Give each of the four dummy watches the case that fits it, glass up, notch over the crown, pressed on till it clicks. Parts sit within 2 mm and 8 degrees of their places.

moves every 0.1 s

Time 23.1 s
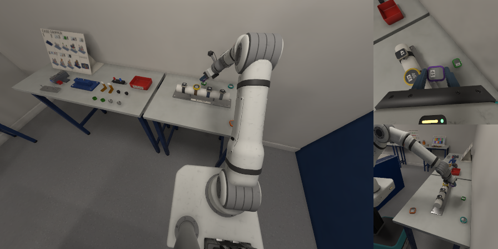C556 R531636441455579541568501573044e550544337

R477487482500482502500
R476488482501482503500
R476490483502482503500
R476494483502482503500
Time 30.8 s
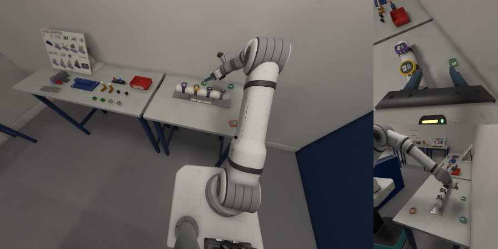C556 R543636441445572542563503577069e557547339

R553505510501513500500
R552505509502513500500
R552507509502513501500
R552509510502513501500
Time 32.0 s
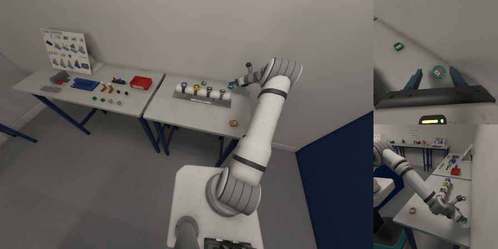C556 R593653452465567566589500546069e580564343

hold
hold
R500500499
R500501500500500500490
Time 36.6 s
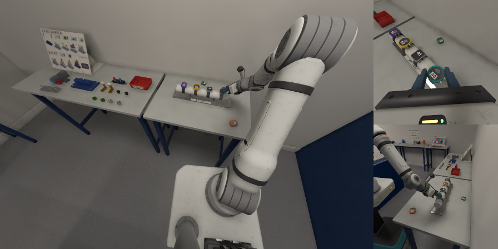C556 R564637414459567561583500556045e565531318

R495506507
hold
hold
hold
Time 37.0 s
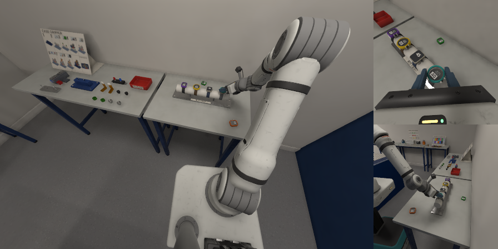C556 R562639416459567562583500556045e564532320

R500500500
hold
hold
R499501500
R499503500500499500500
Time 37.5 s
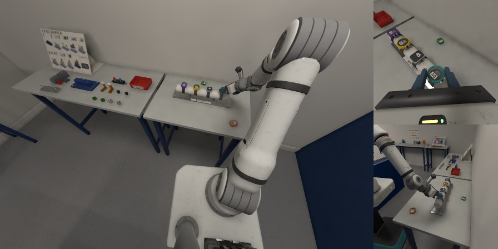C556 R562639416459567562583500556045e564532321

R500505500
R501506500
R500506500
R500506499
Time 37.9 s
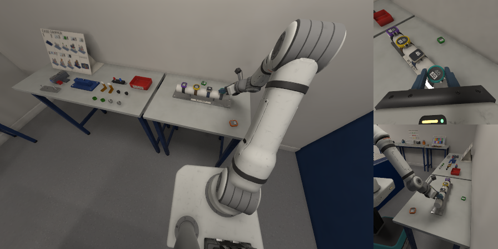C556 R562641416458567561582500557045e565534322

R500506500
R500504500
R500504500
R500506500
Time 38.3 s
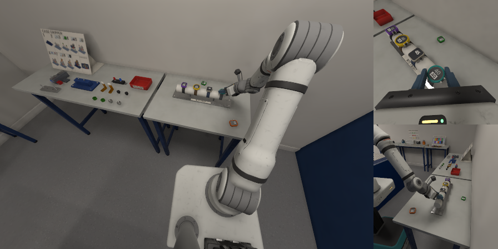C556 R562642416458567562582500557045e565534323

R500507500
hold
R500508500
R500509500
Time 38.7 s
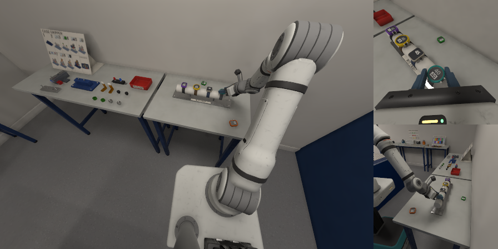C556 R562642416458566562582499557045e566534323

R500510500
R500501501500500500500
R500501500499500500500
hold
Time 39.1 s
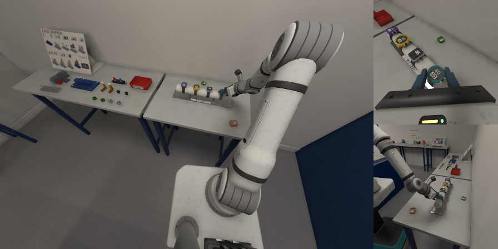C556 R562642416457566562582500557045e565534323

hold
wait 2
R500500500
R500499500498500500500
hold
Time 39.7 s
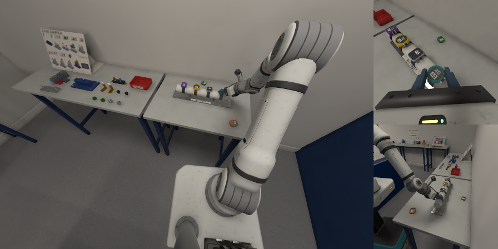C556 R562642416458566562582500557045e565534323

R500499500499500500500
hold
hold
R500499500500500500516
hold
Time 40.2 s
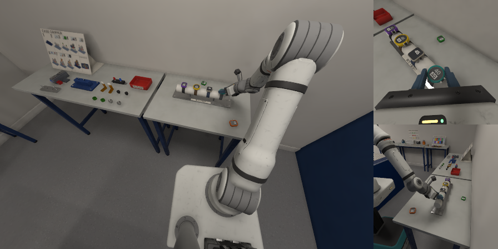C556 R562642416458567561582500557047e565534323

hold
R500501499
hold
hold
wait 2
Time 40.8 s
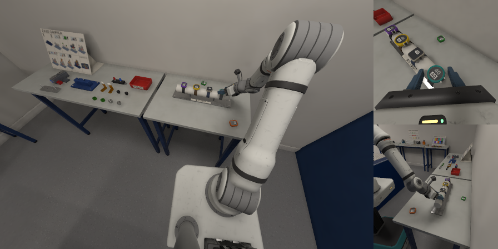C556 R562642416458567561582500557061e565534323

R501489499500500501513
R502480494500502501500
R507483477499505500500
R512493459498509499500
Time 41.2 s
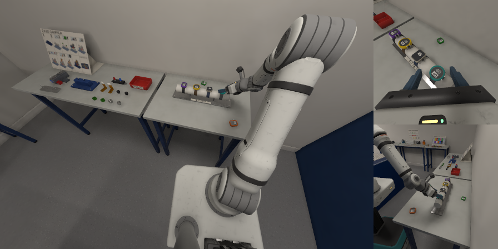C556 R564637412460567562584501554074e564530317

R514503451497511499500
R514510449496512499500
R514514450495512499500
R515516450495512498500
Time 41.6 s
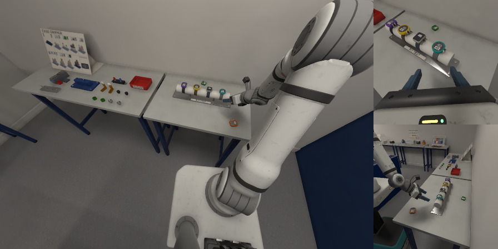C556 R570640390472571565592502538074e563523305

R515518450495511498500
R514519452494511498500
R512519457494510498500
R510519465495508498500
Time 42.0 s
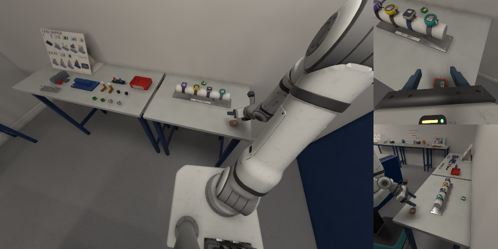C556 R576648370484576563597502523074e564520299

R507518477496505498500
R504516488498503499500
R501509495499502499500
hold
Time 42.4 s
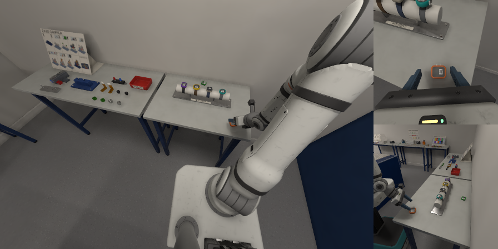C556 R578654363489579561599501517074e566521300

hold
hold
R501505504500501500490
R502510507500503500500
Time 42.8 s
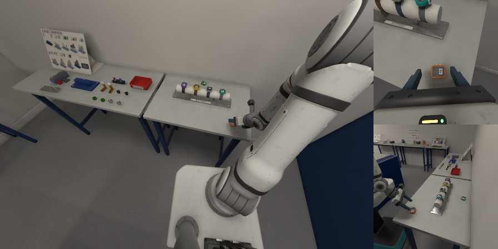C556 R578655364490579561599500516074e567522301

R502516508500505500500
R503519507500505500500
R502518505500504500500
R501515502
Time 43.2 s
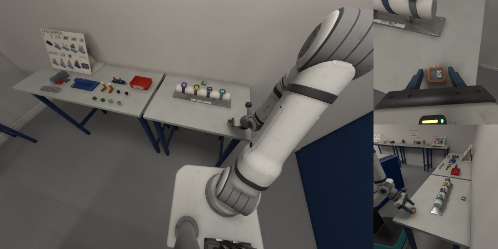C556 R579661367493579561599500510064e570527310

R500511500
R501508499500500500471
R501505500
hold
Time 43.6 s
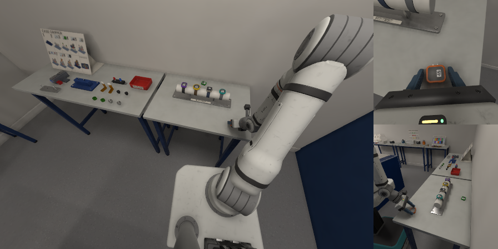C556 R579666367494579561600500509061e572530313

hold
R499500500
hold
hold
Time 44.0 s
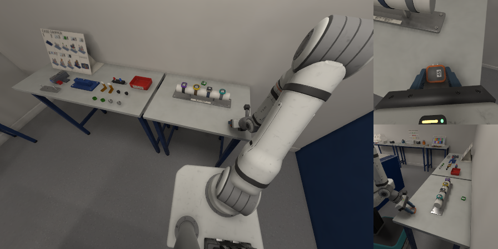C556 R579666367494579561600500509049e572530313

hold
hold
R500490500500501501500
R499479500500501502500
R497468502499501502500
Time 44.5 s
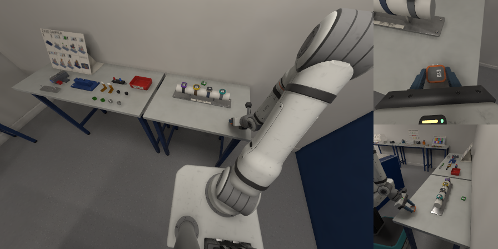C556 R578660367493579561600502508049e570527309

R494463506497502501500
R489463512495505499500
R485466517494508496500
R483471524494513494500
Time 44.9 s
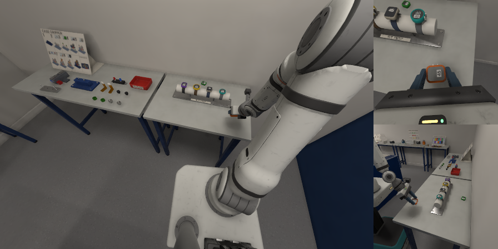C556 R574645373501583555600499499049e557518297

R481477525494515494500
R483487517496511497500
R490493510498507498500
R495496508500506498500
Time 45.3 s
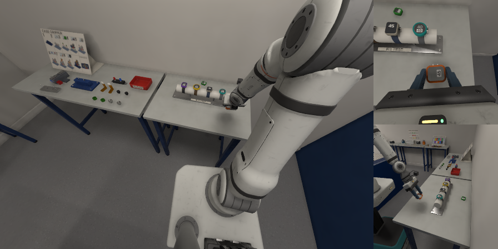C556 R568640380514586550598494483049e549517295

R495497508501506498500
R494496508501505498500
R495496507500505498500
R494496507500506498500
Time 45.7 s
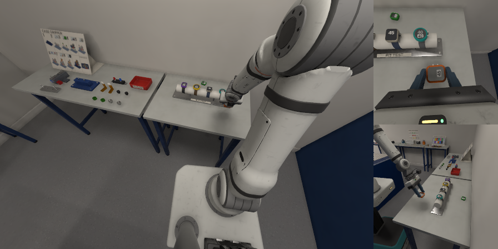C556 R565638383520585548597491475049e547517296

R489496513500510497500
R485494520500515496500
R482494522500518496500
R482495522500519496500
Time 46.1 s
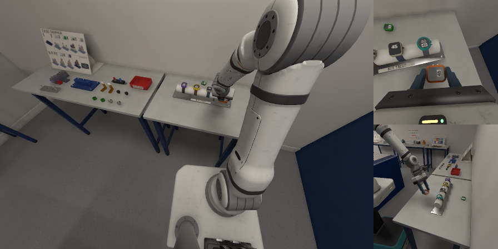C556 R559636391535584542588486454049e542519302

R482496520501519497500
R482497519502518497500
R483497518502518497500
R484498518502519497500
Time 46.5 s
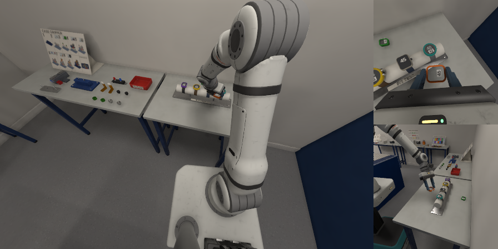C556 R551635399549581532571484432049e535524312

R485498518502519498500
R485498517503519498500
R485498516503518498500
R485499516503518498500
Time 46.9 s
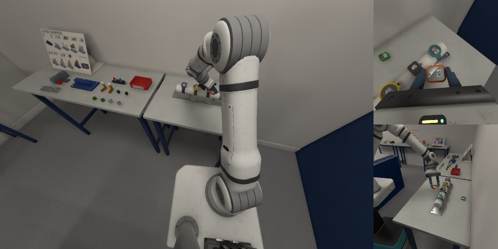C556 R545634406558579520549485414049e529531322

R486499516503519499500
R486499516504519499500
R485499515504518499500
R485500514504518499500
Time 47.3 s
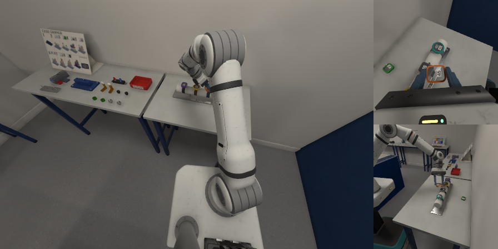C556 R538634413563577507523490403049e524540331

R486500514504518500500
R486501514504519500500
R486501514504519500500
R487502514504518500500
